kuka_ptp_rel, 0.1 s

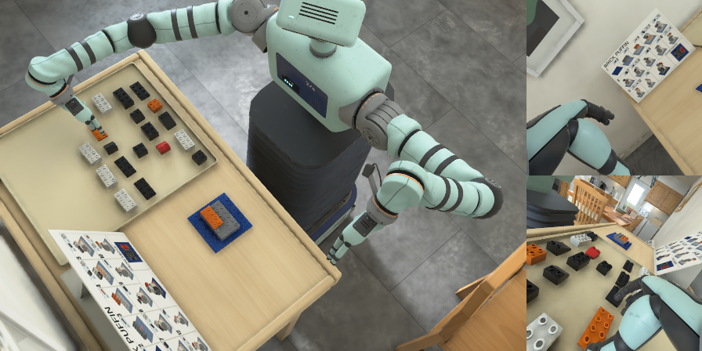R joints 67 56 -37 43 154 -130 -32, 549 -372 903, -25 4 -97, 9 100 1, 47, tips 13 -1 103, 13 80 104, 6 37 63. L joints 6 102 46 111 135 -112 67, 399 394 1183, 0 0 -100, -100 0 0, 81, tips 13 10 103, 18 -89 104, 3 -90 105. Torso joints 205. Base. Camera 876 514 2324, -36 -28 -89, -72 69 7

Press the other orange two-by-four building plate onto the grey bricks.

R: PTP_REL {A1 -0.06, A2 0.04, A3 0.02, A4 0.03, A5 0.00, A6 0.02, A7 -0.04}
R: GRIP(47.5)
